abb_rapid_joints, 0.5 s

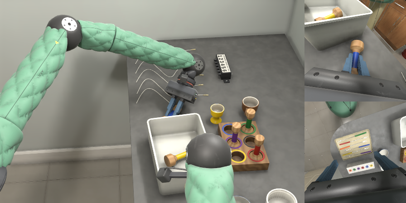R joints 109 21 -85 106 -70 96 -94, 635 93 299, 0 0 -100, 0 100 0, 110. L joints -50 110 19 75 150 -101 42, 605 714 21, -43 -67 -61, -84 55 -1, 17. Torso joints 520. Camera 527 -444 1131, 1 74 -67, 100 -2 -1
T_ROB_R: MoveAbsJ [109.4,21.3,-85.1,105.5,-69.6,96.2,-93.9], vmax, fine, tool0;
T_ROB_R: g_MoveTo 110.0;
T_ROB_L: MoveAbsJ [-49.9,110.3,18.9,74.9,150.2,-100.8,42.0], vmax, fine, tool0;
T_ROB_L: g_MoveTo 16.7;
Set_torso [519.9];

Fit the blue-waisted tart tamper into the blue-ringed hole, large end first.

T_ROB_L: MoveAbsJ [-48.3,109.9,18.6,75.3,149.9,-101.6,42.9], vmax, fine, tool0;
T_ROB_L: g_MoveTo 0.0;
